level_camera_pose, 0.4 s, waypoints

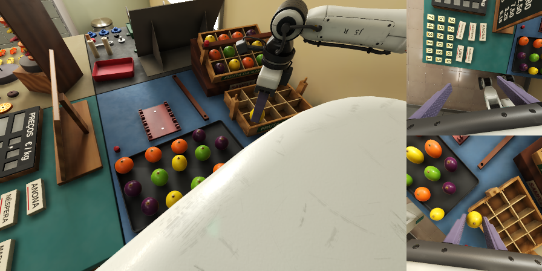R 168 412 412, -1 100 0, 40 0 92, 46. L -381 236 -23, 0 100 0, 74 0 67, 128. Base. Head -42 52. Camera 516, 0 79 62, 100 0 0
R542603353499600500540500592046 L405559244500600500574500567128 B500500500 E500500

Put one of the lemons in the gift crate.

R563603362499600500520500598044 E501500
